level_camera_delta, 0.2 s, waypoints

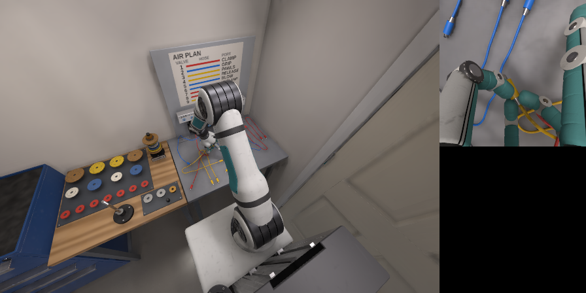R -41 758 640, 31 92 24, -79 39 -47, 11, tips 0 -11 130, 97 -31 142, 10 11 132, -10 11 133, -92 -30 144. Base. Camera 820, 0 77 64, 100 0 0

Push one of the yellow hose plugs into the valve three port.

R494486514510480509489t500501499i503499498m496497497r504497497l501501500 B500500500
